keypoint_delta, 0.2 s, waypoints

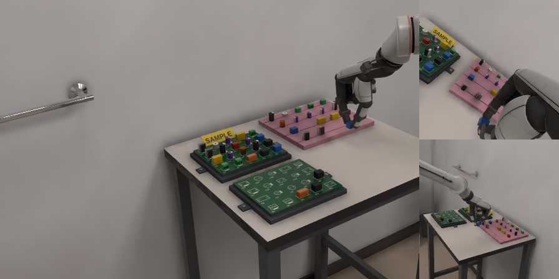R 330 569 1219, -3 100 5, -48 -6 87, 1, tips 22 50 176, 23 81 178, 9 64 90, -14 61 80, -31 59 73. Base. Camera 654, -4 44 90, 100 8 0

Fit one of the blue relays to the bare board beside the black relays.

R472500449499499502504500494t502517495i503483494m500499500r500500500l501500501 B500500500
